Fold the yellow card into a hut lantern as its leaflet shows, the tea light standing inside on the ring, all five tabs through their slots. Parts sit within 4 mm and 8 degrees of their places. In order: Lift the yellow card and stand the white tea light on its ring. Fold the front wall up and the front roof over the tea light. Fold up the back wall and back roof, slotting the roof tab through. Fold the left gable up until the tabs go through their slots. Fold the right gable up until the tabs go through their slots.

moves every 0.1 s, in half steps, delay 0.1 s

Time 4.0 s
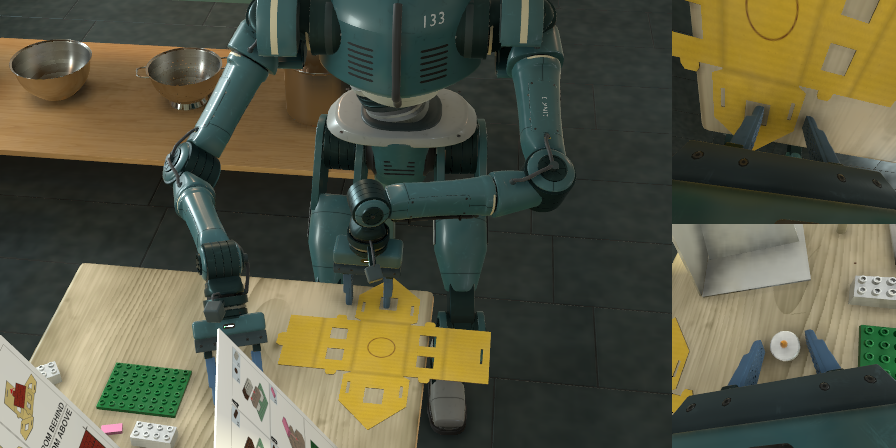C538 R449800520512573433402500482054e422767628 L500803576501600500401501516054e573751593

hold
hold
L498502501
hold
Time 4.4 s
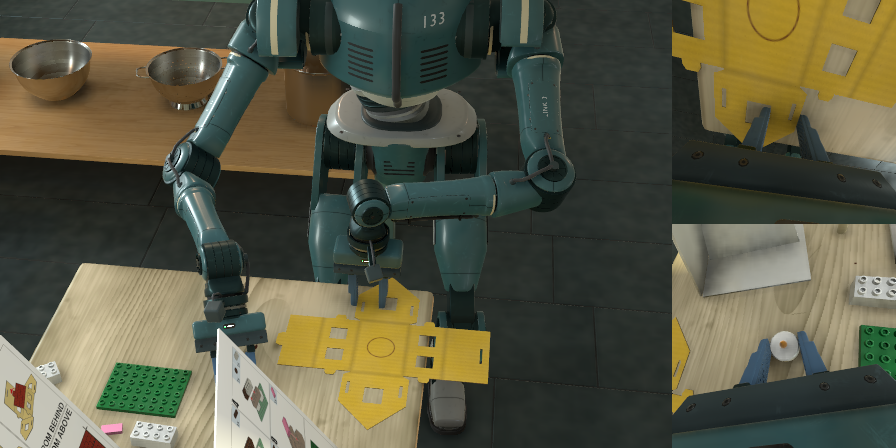C538 R449800520512573433402500482037e422767629 L500803576501600500401501517037e573751593

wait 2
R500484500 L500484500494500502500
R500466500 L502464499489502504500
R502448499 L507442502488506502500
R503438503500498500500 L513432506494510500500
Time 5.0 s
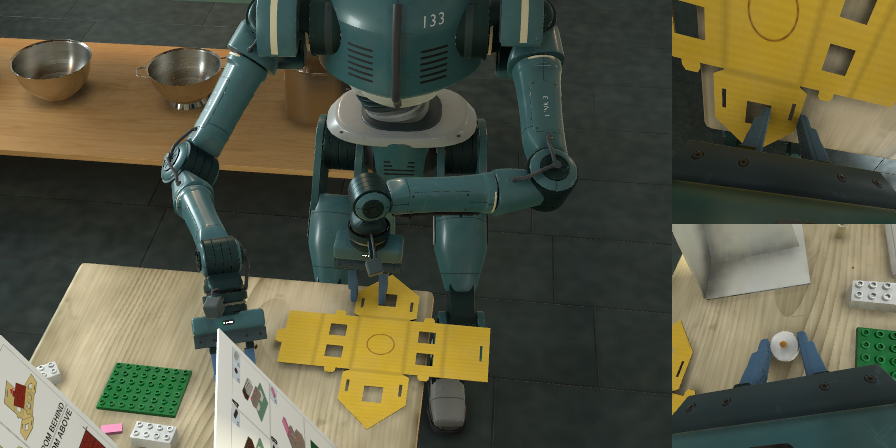C538 R449796520512573433402500482037e421765628 L500798576499600494402500518037e576748592

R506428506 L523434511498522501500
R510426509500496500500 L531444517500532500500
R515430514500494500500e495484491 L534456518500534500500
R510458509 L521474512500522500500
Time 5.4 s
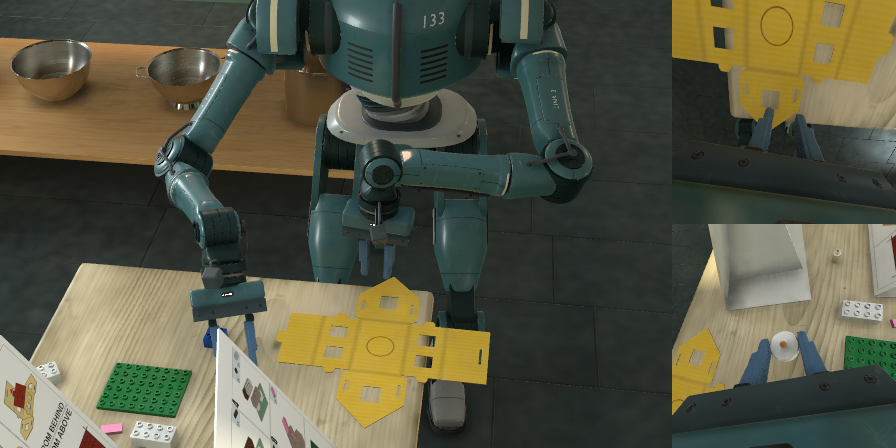C538 R451781521513573433402500480037e419761626 L505785579497600493406500534028e582743590

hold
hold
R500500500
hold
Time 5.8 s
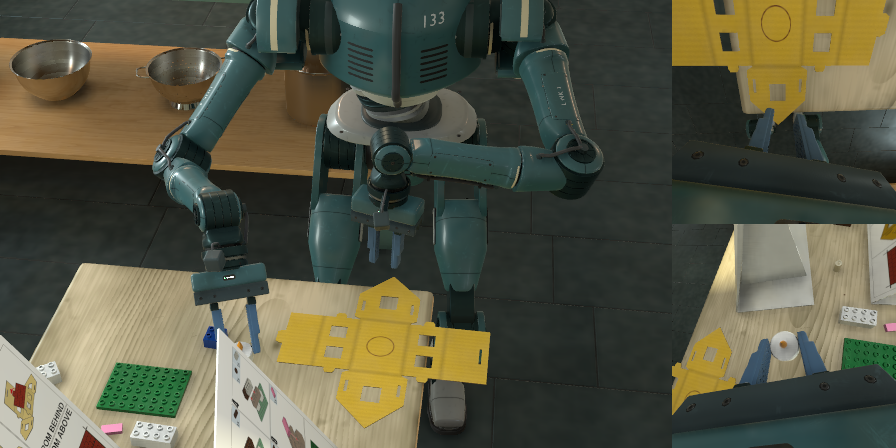C538 R451778522514573433402500479037e419761625 L507783580497600493409500540028e583742590

R500500500 L500502500500500500526
L492512496502492499500
L482524491506482498500
L473536488508476497500
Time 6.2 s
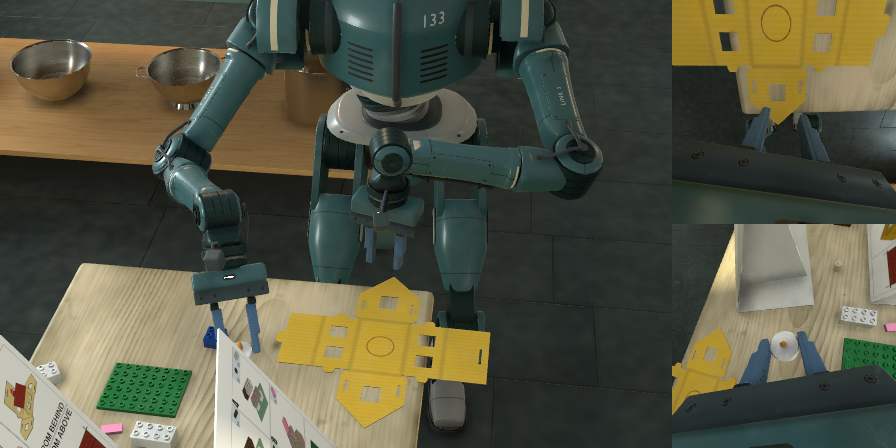C538 R451777522514573433402500479037e419761625 L506785579497600494407500537046e581743591

L471544489509474497500
L476550492508478497500
L485552493504484499500
L492550496502492499500
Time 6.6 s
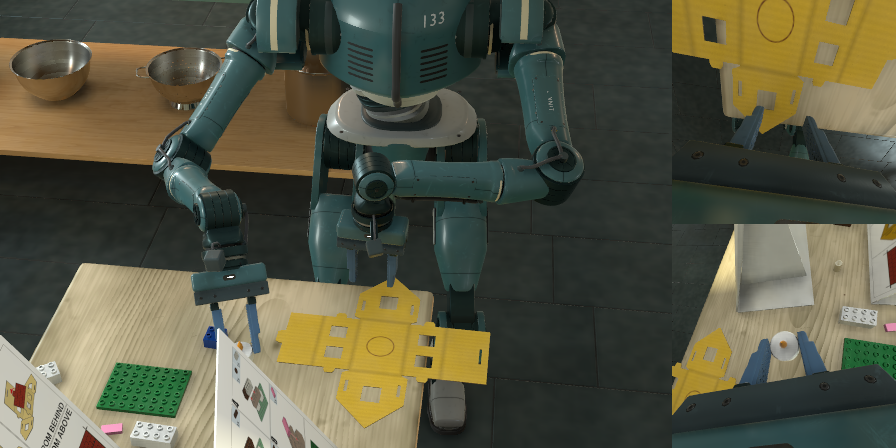C538 R451777522514573433402500479037e419760625 L500794577500600500402500521054e574747592

L497544499
L498534501
L500524500
L500512500
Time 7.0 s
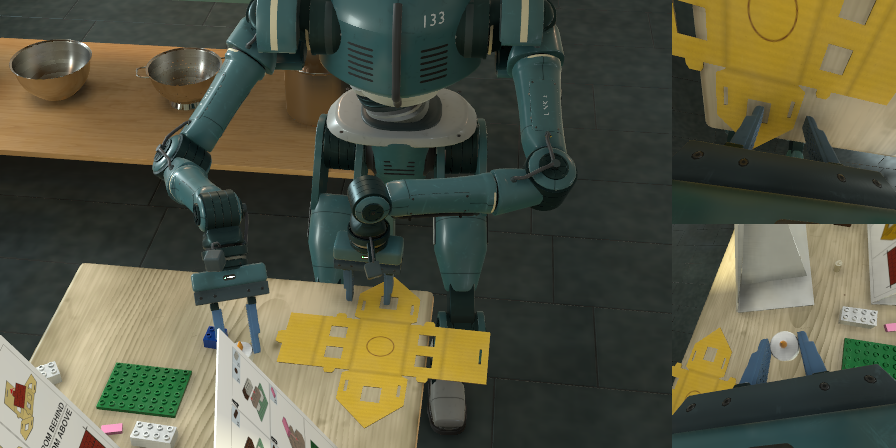C538 R451777522514573433402500479037e419760625 L500803577500600500402500519054e574751593

L500506500500500500474
hold
hold
L498506501501500502500
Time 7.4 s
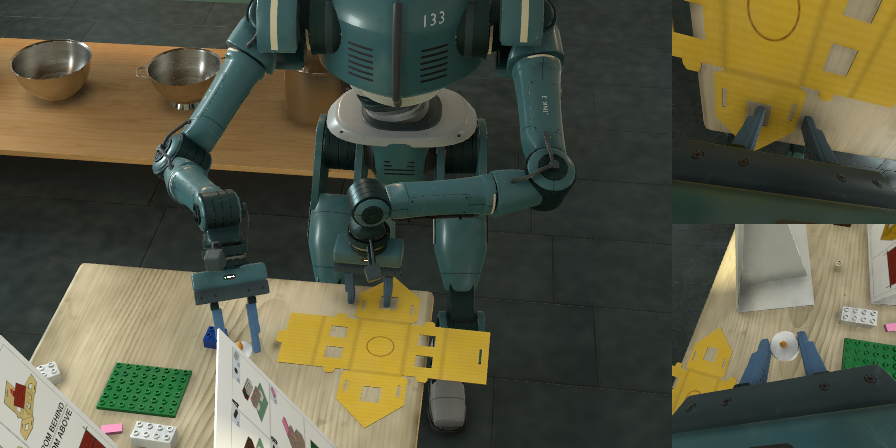C538 R452777522514573433402500479037e419761625 L500803577501600500402501518041e574750593

hold
hold
hold
hold
R501486502 L500488500494500502500
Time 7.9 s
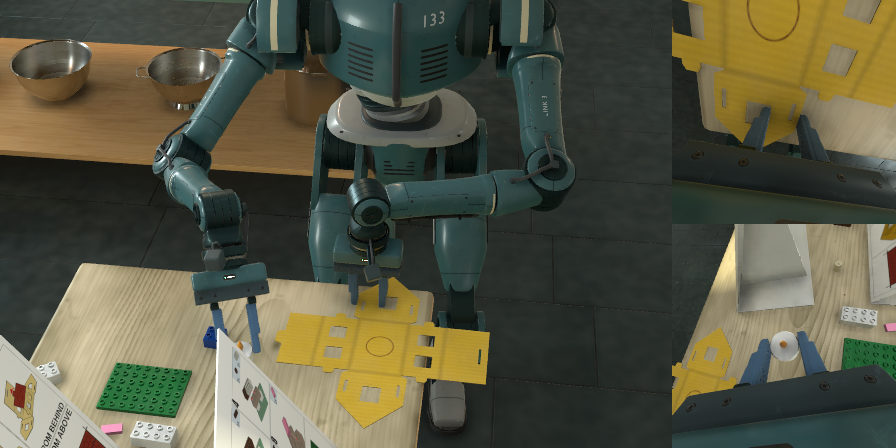C538 R451777522514573433402500479037e419761625 L500803577501600500402501518037e574750593

R503470503500498500500 L501470502489500504500
R509458507500496500500 L505446502489504504500
R513456514500494500500 L512432504494510502500
R519454519500492500500 L522434509498520501500
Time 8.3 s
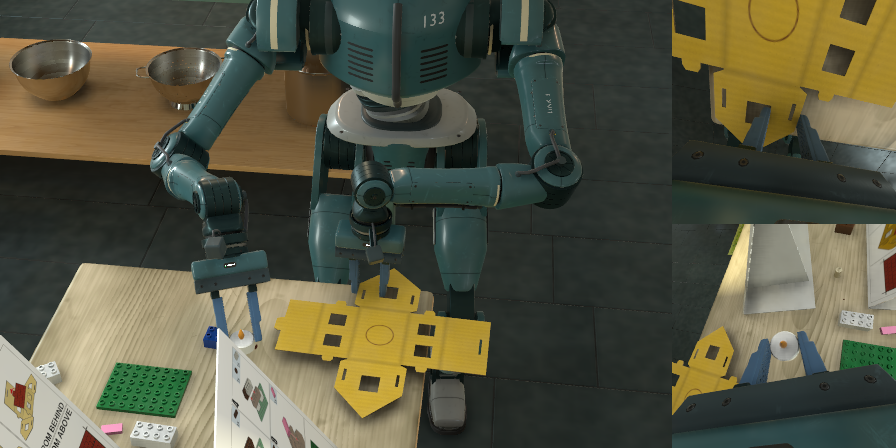C538 R453770524515573434403500477037e418758624 L501793577498600493402500522037e577747592

R525452523500490500500 L531442517500530500500
R532458531500488500500 L538448518499538498500
R537466538500486500500 L538454518500540500500
R540476541500484500500 L538462517500540500500
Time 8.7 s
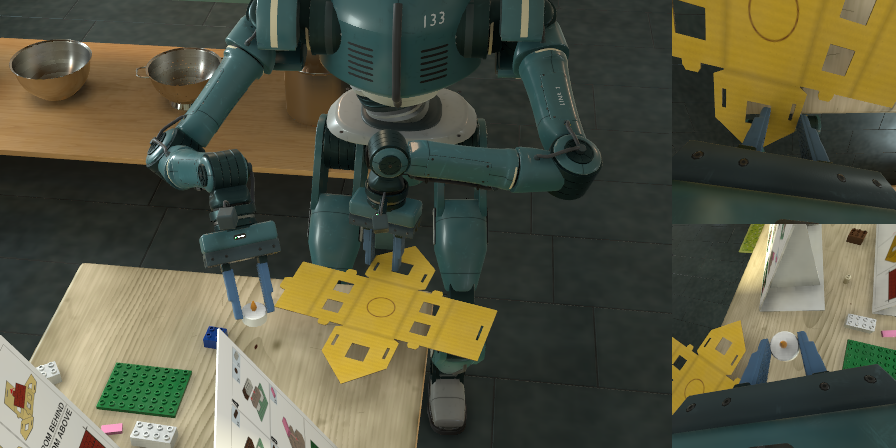C538 R459761530521573435405499469037e416756624 L508782581497600493411500545037e584741590

R544482542502484499500 L537470515500538500500
R547490543502482499500 L537478510500538500500
R548494547500482500500 L537482508500538500500
R546496547500482500500 L536484506500538500500
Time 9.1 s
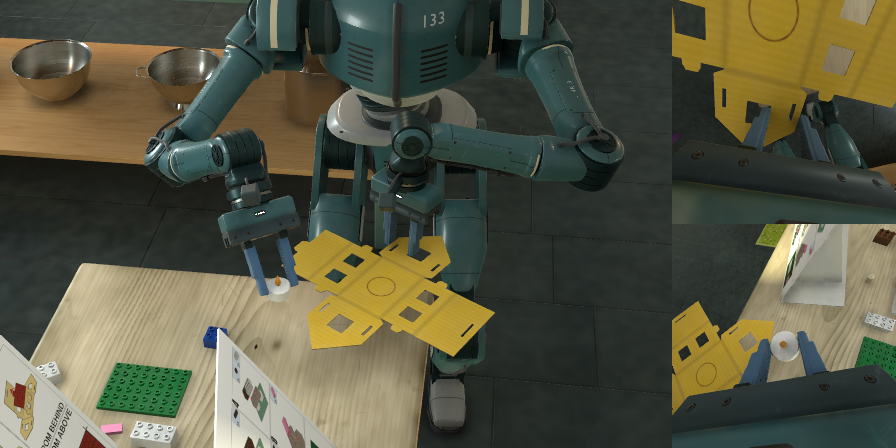C538 R469758539529573438409500457037e416757625 L516777583495600495427500568037e593738591

R548498547500482500500 L534484505500538500500
R548498547500480500500 L532484501500540500500
R548498547500480500500 L530482500500538500500
R548496547502482499500e511512500 L528484496498538501500
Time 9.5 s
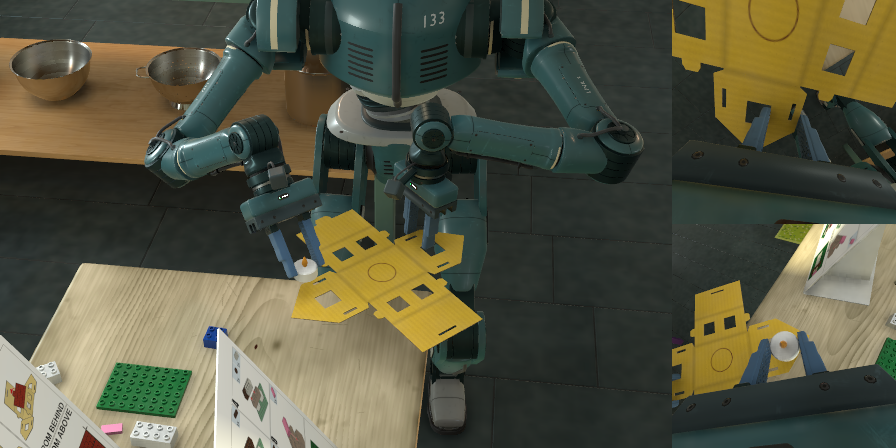C538 R479758549537573443416500446037e416758626 L523773584494600497449500586037e600735592

R549498549502482499500 L528486496498538501500
R548498547500482500500 L525492493500538500500
R548498547500480500500 L523496492500538500500
R547498545500482500500 L520498491500538500500
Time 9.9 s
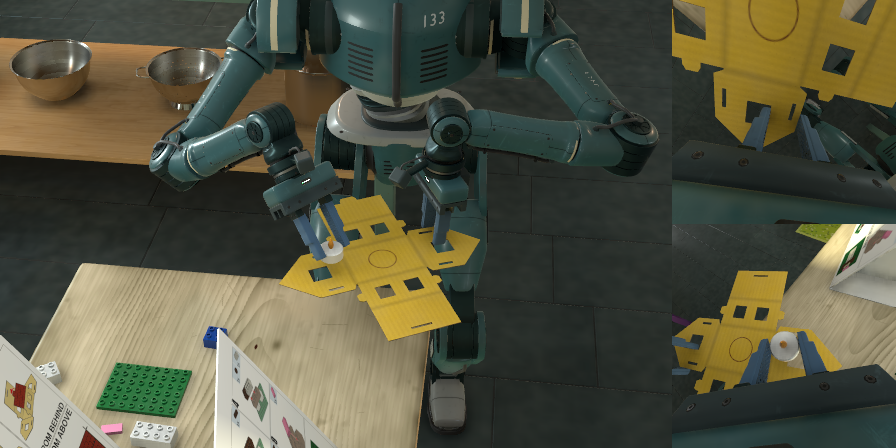C538 R489757559544573448424500435037e418760626 L528771583493600498475500597037e605734594

R546500546500482500500 L520498491500540500500
R542502542500484500500 L517500488500538500500
R541504539500484500500 L514500487498538501500
R535510532500486500500 L510500486498538501500
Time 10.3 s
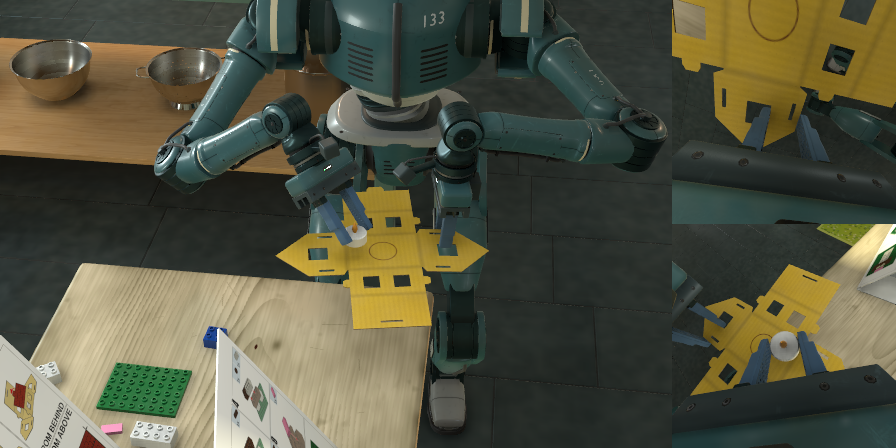C538 R499757568550573454432500426037e420762626 L532771580493600500503500600037e608733595

R529514528500488500500 L508500487500538500500
R526514525502490499500 L508500487500536500500
R525514523502490499500 L507500489501530502500
R522514522500492500500 L504500494501518502500
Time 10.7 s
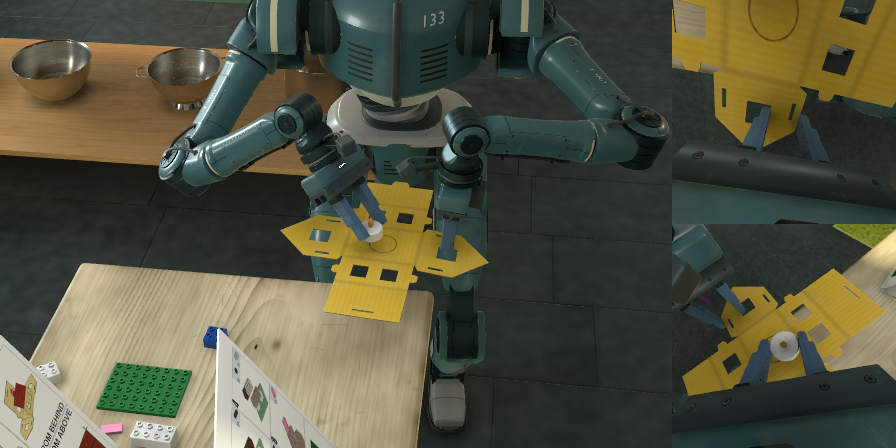C538 R504760574554573459439500421037e422764626 L533771578493600502528500596037e609732596

R517512517500494500500
R510508511500496500500
hold
hold
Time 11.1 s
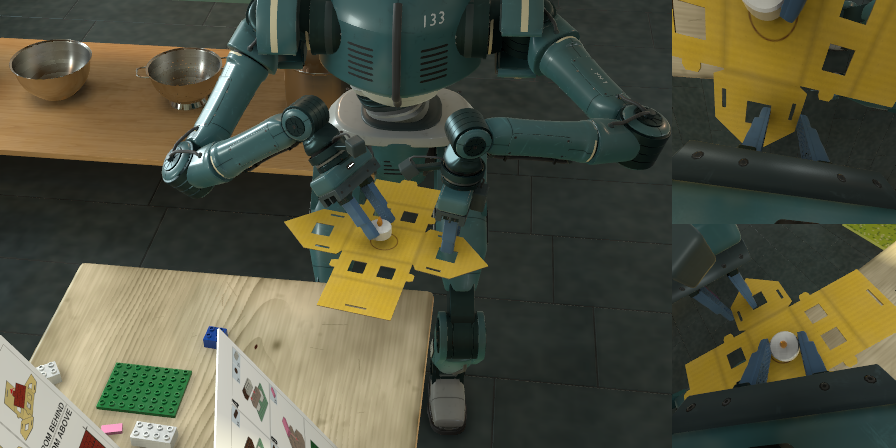C538 R507762577555573460441500419037e422765627 L534771577493600502531500595037e609732596

hold
R504510501 L500498500499500496500
R510520503 L500496500498500494500
R510524505 L500498500500500500500
R508520504 L500502500503500508500
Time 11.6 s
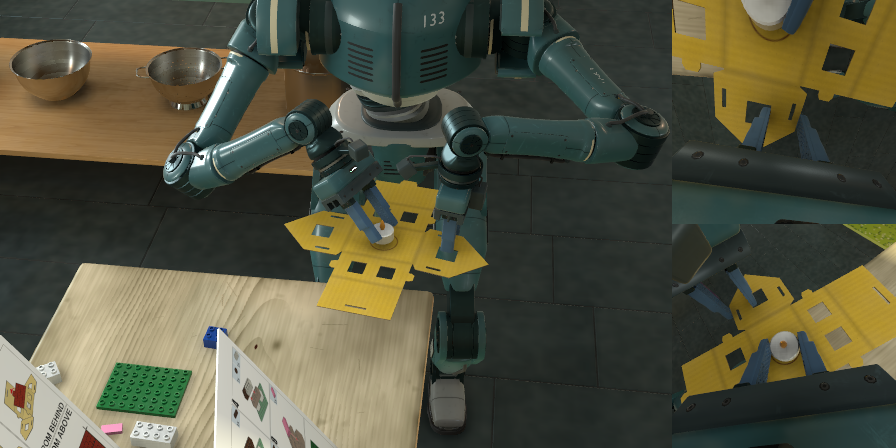C538 R508765577555573460441500419037e423766628 L534770577495600502531500595037e608732595

L500504500505500513500
R500504500500500500515 L498504501503500516500
L498502501502498512500
L500502500
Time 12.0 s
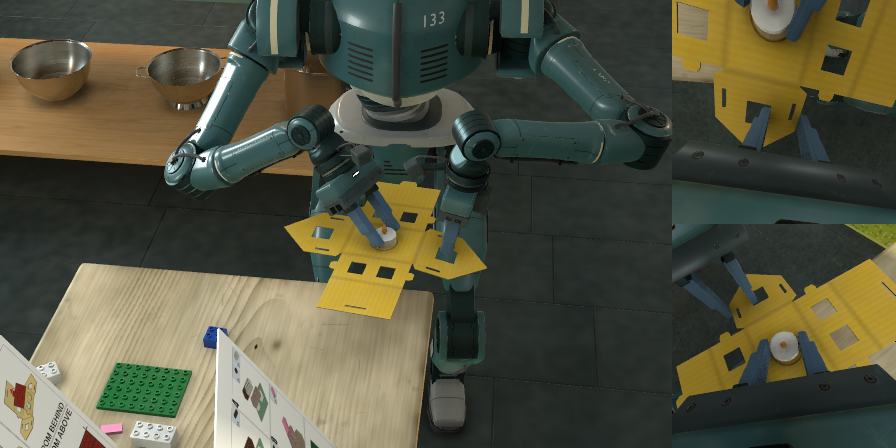C538 R509767578555573460441500419047e423767629 L533771577486599504531500595037e612734598

hold
R498496501
R490482508505502496500
R478464516509504490500
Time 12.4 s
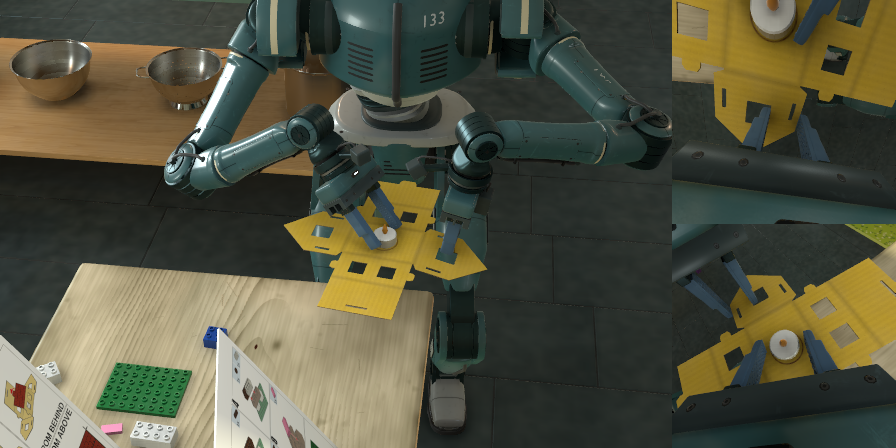C538 R508765578556573461441502419052e422767629 L533771577485599504530500595037e612734598

R468454518512504485500
R466456512514506480500
R468470499519508476500
R469482485520508474500
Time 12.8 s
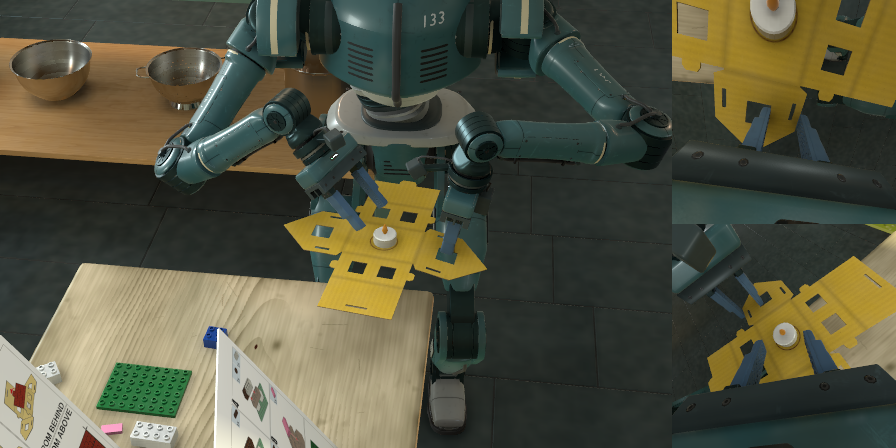C538 R501757580564569466438519423052e417765631 L533771577485599504530500595037e612734598

R469490477522508473500e493514524
R470494475522508471500
R471494472524508471500
R469494473524510472500
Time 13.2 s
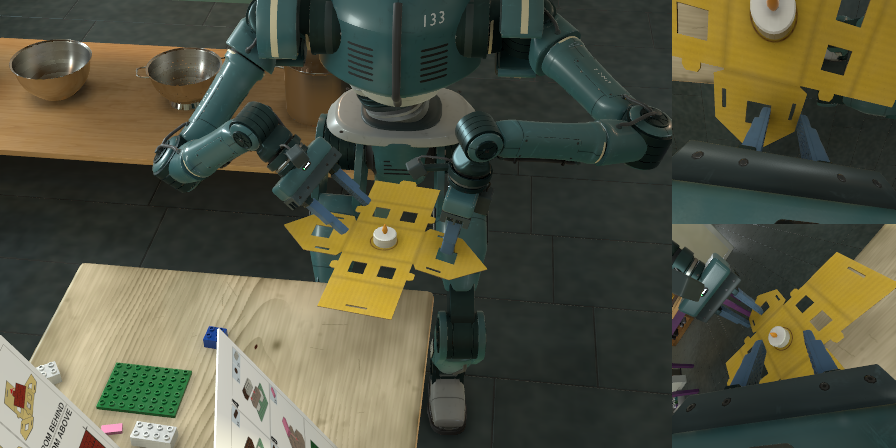C538 R495755575575560472440543432052e416768636 L533771577485599504530500595037e612734598

R469494473522510473500
R470496475522508473500
R471494472524508471500
R472494474524508471474
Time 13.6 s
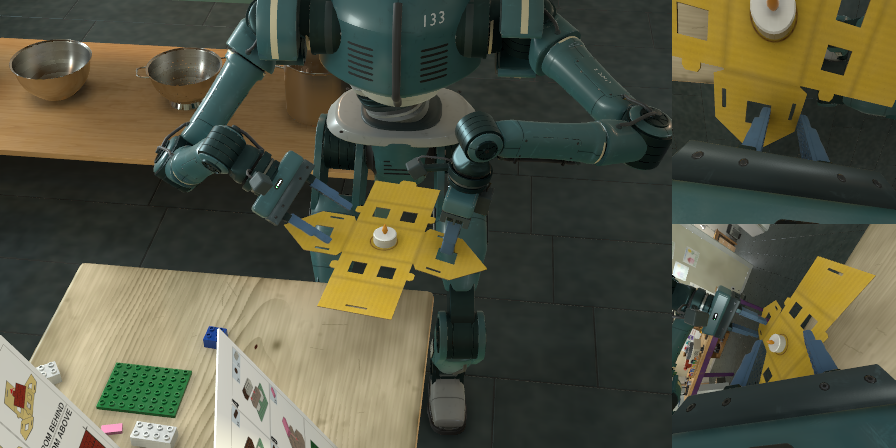C538 R488754569585548476448566446052e417770638 L533771577485599504530500595037e612734598

R474496475522510473500
R478498474522510473500
R484500474522510473500
R487502475524508471500
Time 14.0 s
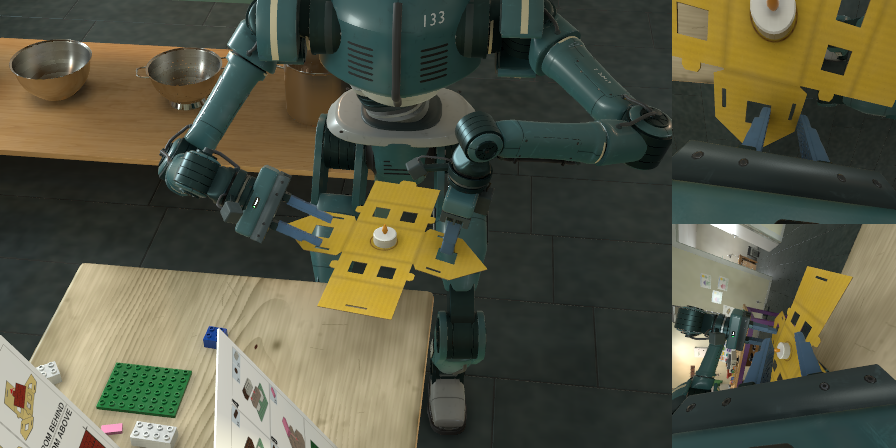C538 R484753563591534477459583462026e418772639 L533771577485599504530500595037e612734598

R488502477522508471500
R488502477522510473500
R490502476524510472500
R490502476524508472500
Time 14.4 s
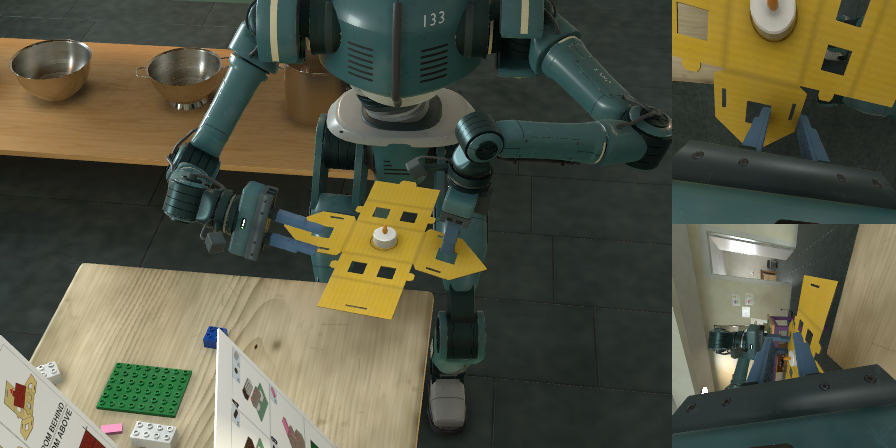C538 R481754558595519475476595479026e422775640 L533771577485599504530500595037e612734598

R487502475522508473500
R487502475522510473500
R488502479519510474500
R492502482516508480500e520514502
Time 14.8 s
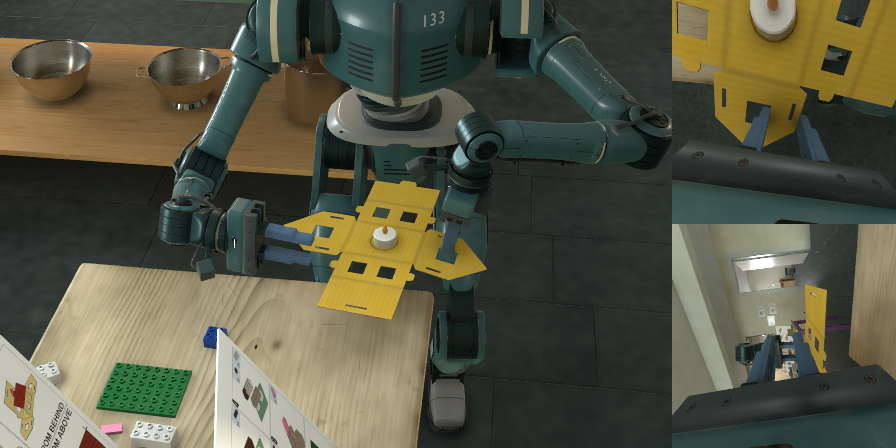C538 R478754553595502470496600497026e425777640 L533771577485599504530500595037e612734598

R496502489511504488500
hold
hold
hold
R502524499
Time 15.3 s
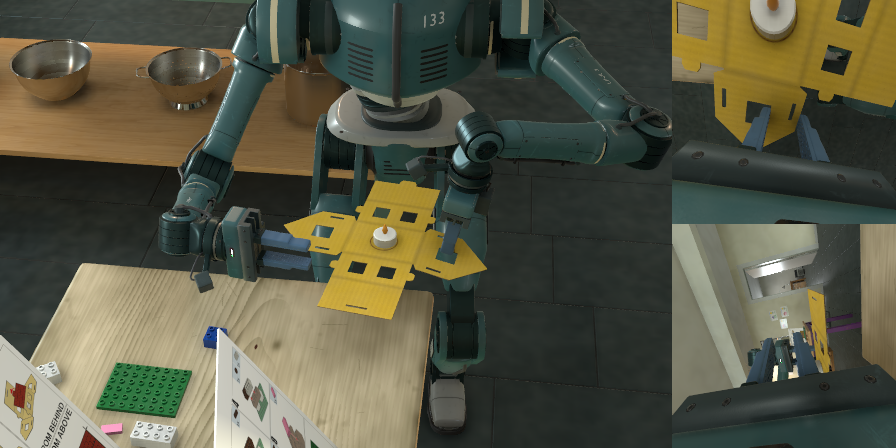C538 R478754552595500469500600500026e427778640 L533771577485599504530500595037e612734598

R505546496
R513564493500498500500
R518562492500498500488
R528550490
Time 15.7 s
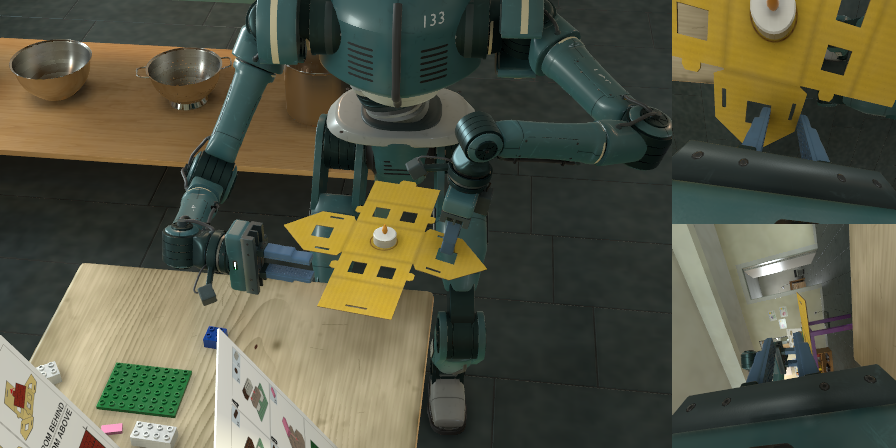C538 R480764551595500470500600500025e430780641 L533771577485599504530500595037e612734598

R538532487
R540514486
R534504488
R520500495
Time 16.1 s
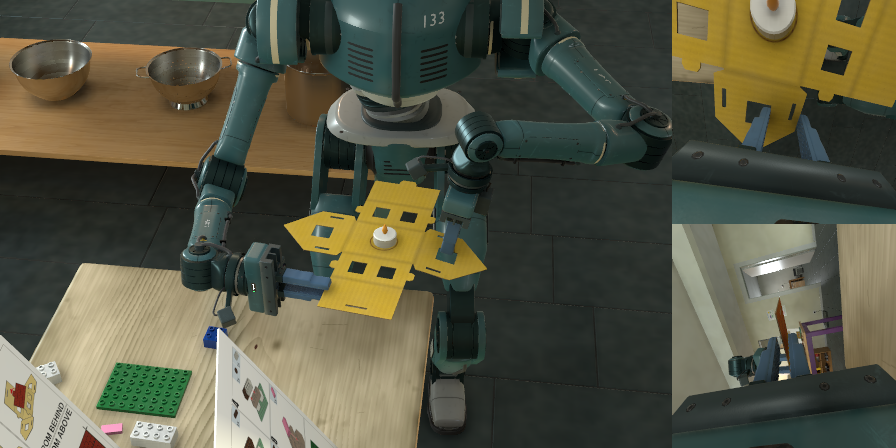C538 R488770548595500470500600500014e434781639 L533771577485599504530500595037e612734598

hold
R500500500
R499500498500500500486
hold
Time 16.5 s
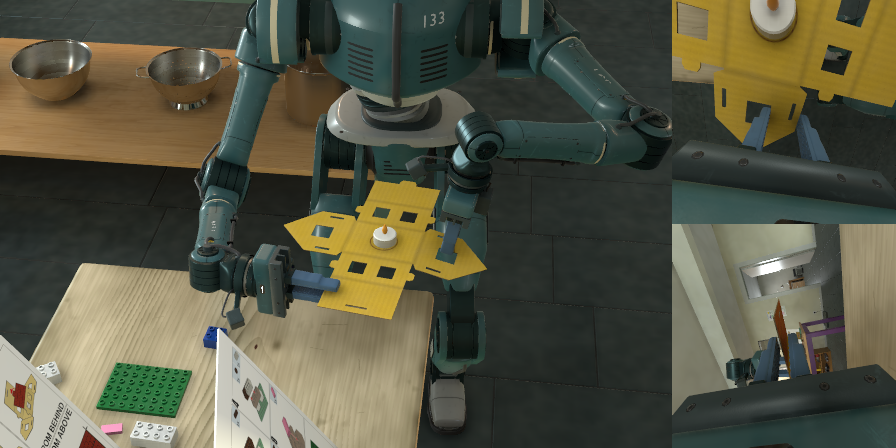C538 R489770548595500470500600500014e435781638 L533771577485599504530500595037e612734598

hold
hold
R500500500502500499500
R501506502513500495500
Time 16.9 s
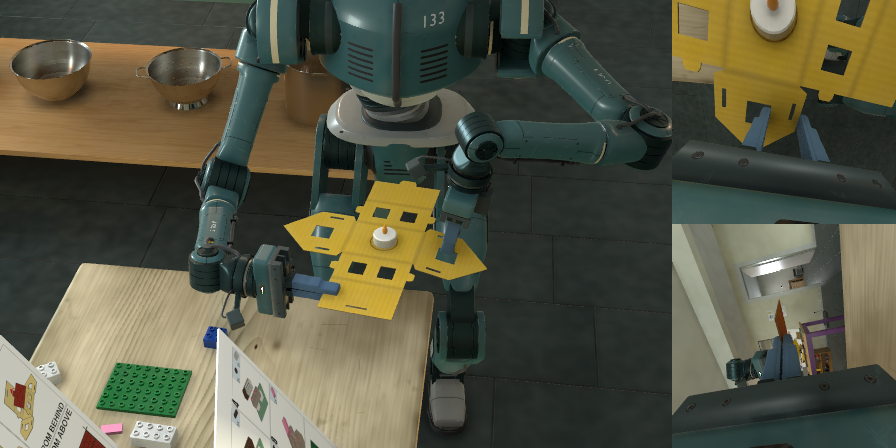C538 R489770548595500470500600500000e435781638 L533771577485599504530500595037e612734598

R501512502525500491500
R501514502528500490500
R500512500523500494500 L500500500500500500513
R500508500514500497500
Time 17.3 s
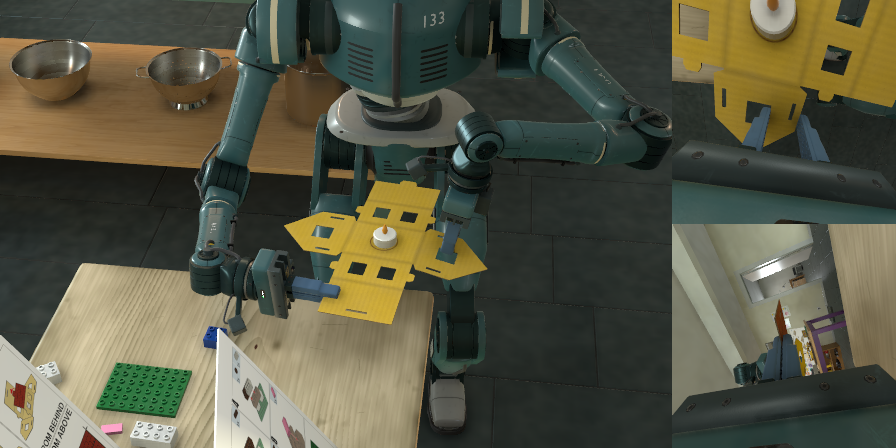C538 R489772548595500470505599516000e435781639 L533771577485599504531500595037e612734598

hold
hold
L500496500503500501500
L500482500508494504500
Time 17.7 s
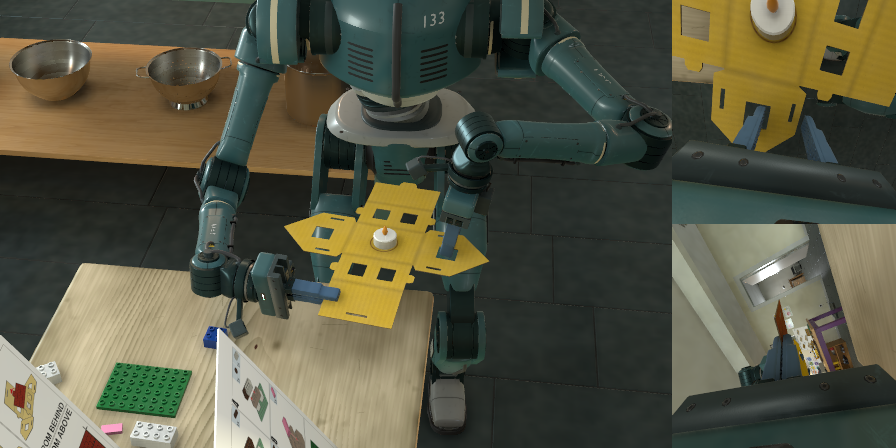C538 R489773548595500470506598520000e434781639 L533771577485599505531500595050e612734598

L500466500515488507500
L501458502523484511500
L504460505526480514500
L507470508526478514500
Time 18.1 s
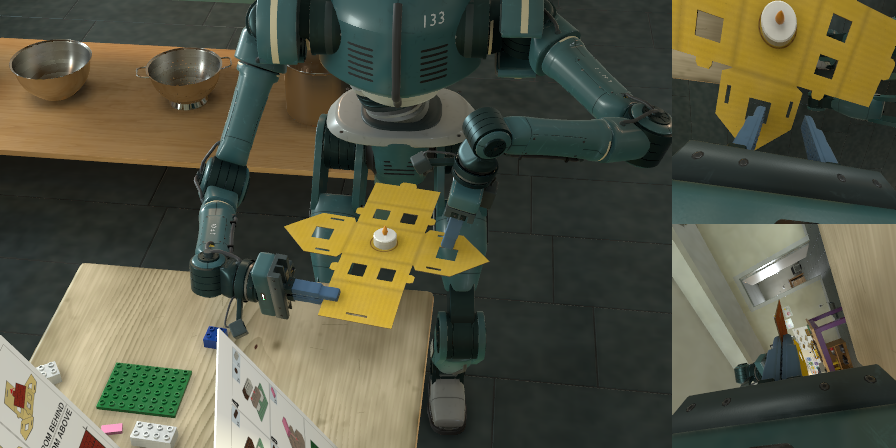C538 R489773548595500470506598520000e434781639 L533764578478596515522490597050e613733598

L508478510528478514500
L507482513528480514500
L507482513526480514500
L507482514525480512500
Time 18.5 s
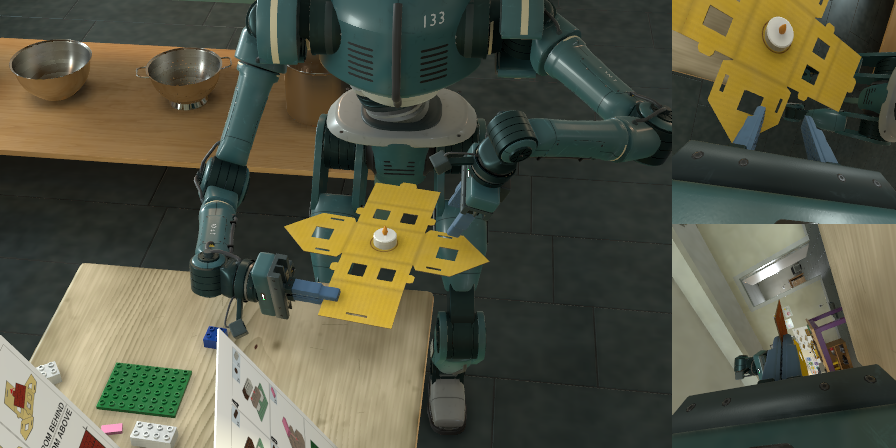C538 R489773548595500470506598520000e434781639 L535759580463588531507470595050e617734601

L508482512528478514500
L508482512528480514500
L508482512528480514500
L507482513526480514500
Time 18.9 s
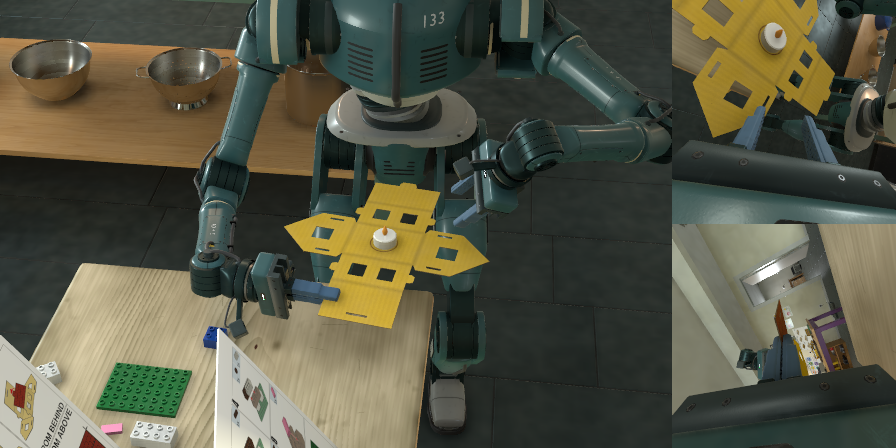C538 R489773548595500470506598520000e434781639 L537756583452578540498454589050e622736605

L507484513525478512500
L507484514526478514500
L505486515526480514476
L504492518528480514500
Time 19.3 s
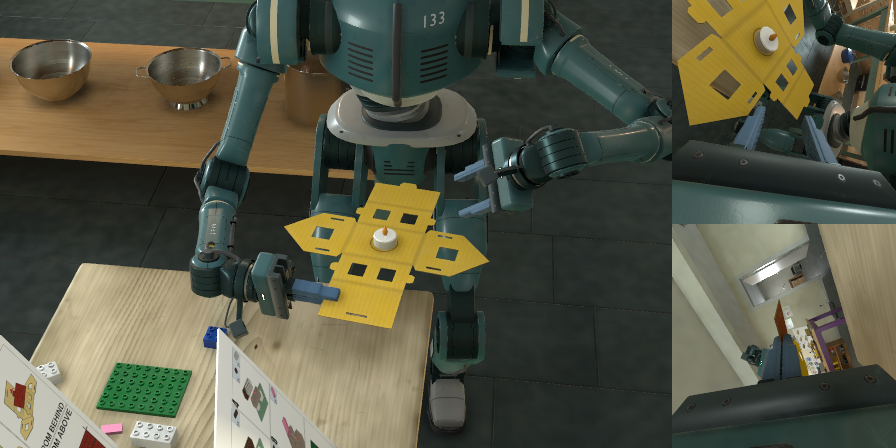C538 R489773548595500470506598520000e434781639 L538752586438564544490437577050e627738611

L500498519528480514500
L497504522528480514500
L497506522525480512500
L497506522525478512500
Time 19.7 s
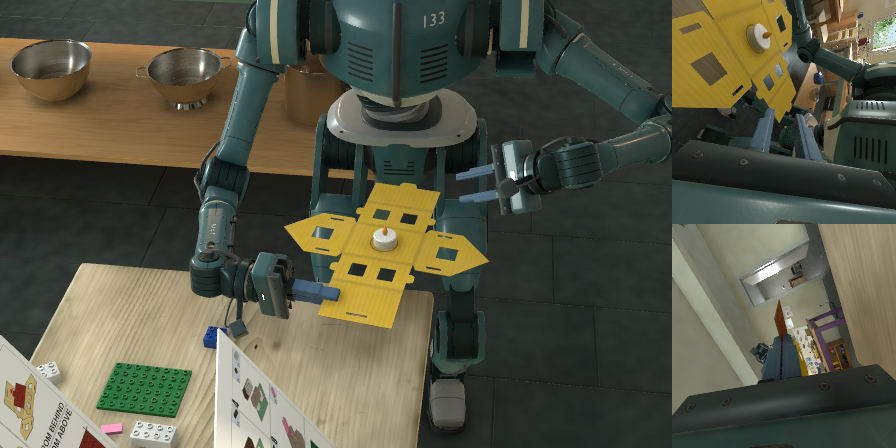C538 R489773548595500470506598520000e434781639 L538752590425548546487422561026e633741618

L497506522526478514500
L498506524528480514500
L498506524526480514500
L497506522526478514500
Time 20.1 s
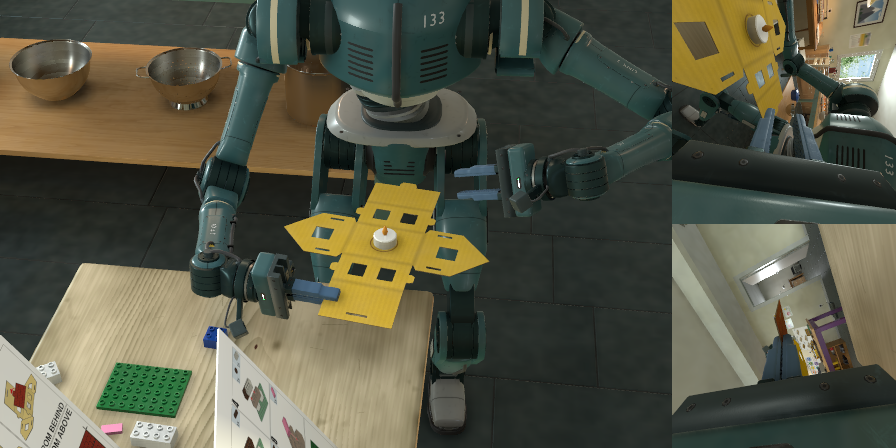C538 R489773548595500470506598520000e434781639 L537754595415532541486410542026e638742627

L497506522526478514500
L495506523528480514500
L495506523528480514500
L497506522525480512500
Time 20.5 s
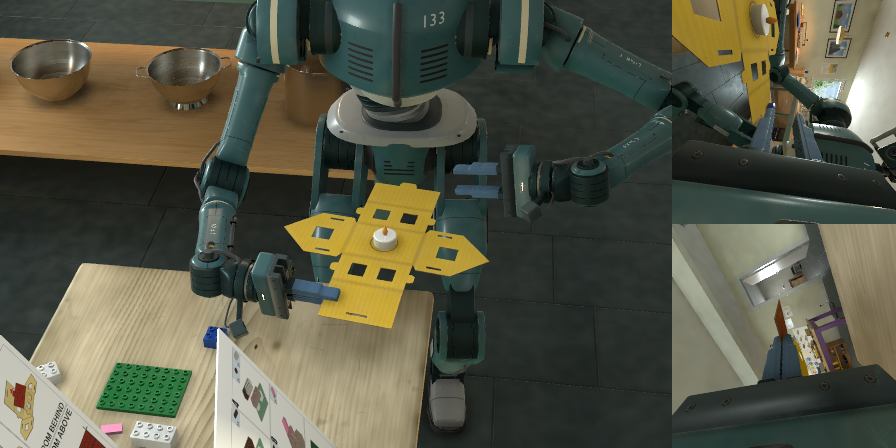C538 R489773548595500470506598520000e434781639 L537755600406516531491403522026e643741636

L497506522525480512500
L497506520524482513500
L498506518521484512500
L500504511513490506500
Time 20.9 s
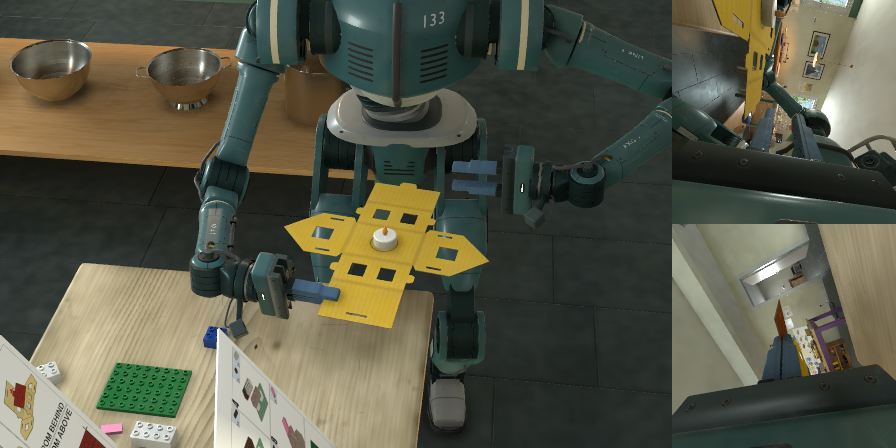C538 R489773548595500470506598520000e434781639 L536757605402501518499400501026e646739643

hold
hold
L498522501498500501500
L494544502
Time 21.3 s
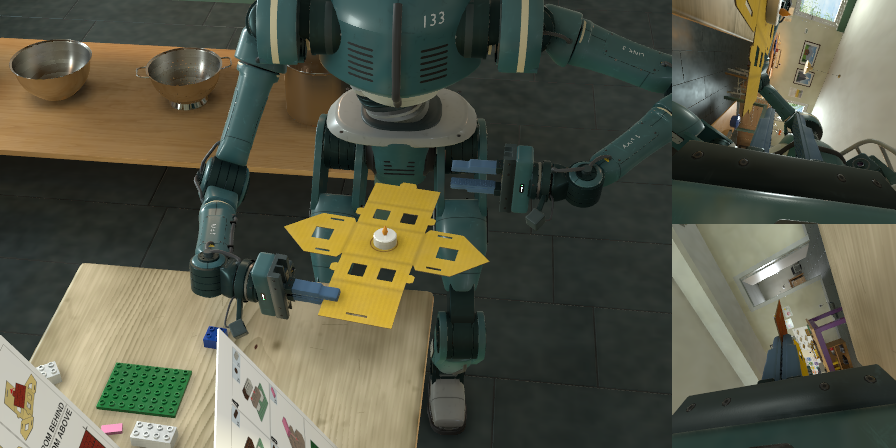C538 R489773548595500470506598520000e434781639 L536757605401500516500400500026e646739644

L488558502498500501500
L482558502497500499488
L470544506
L462528507
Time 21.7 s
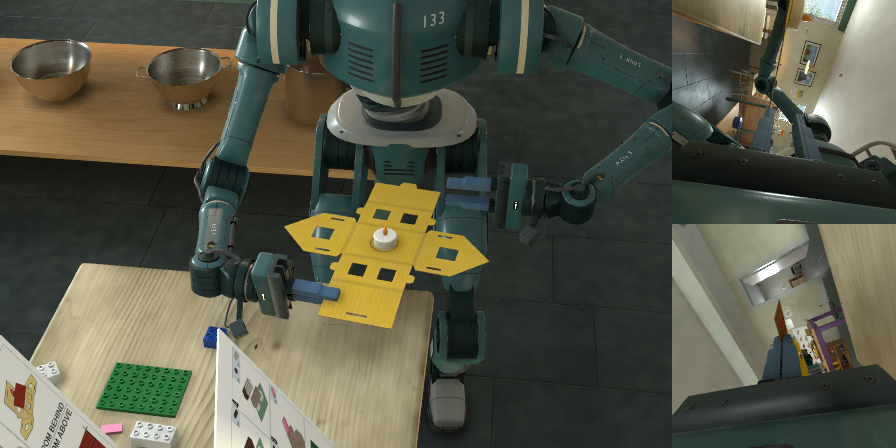C538 R489773548595500470506598520000e434781639 L533769606401500516500400501016e643748643

L460512508500500500500
L468504505
L480500503
hold
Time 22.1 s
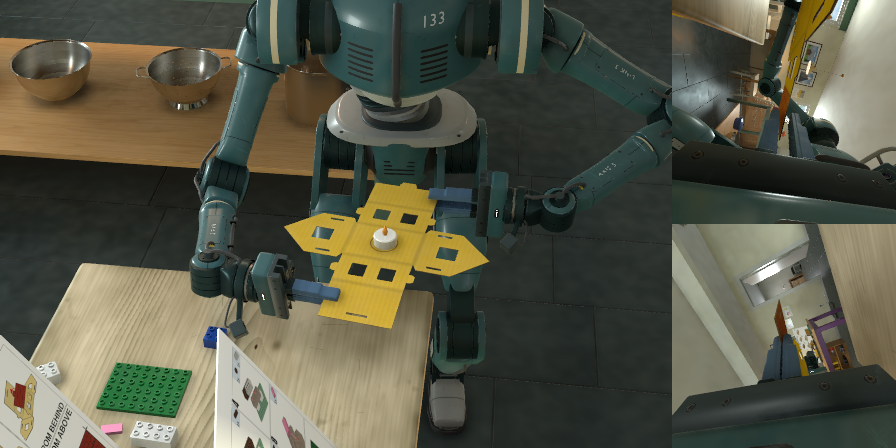C538 R489773548595500470506598520000e434781639 L525771607401500517500400501014e640752640

hold
L500500500500500500486
hold
hold
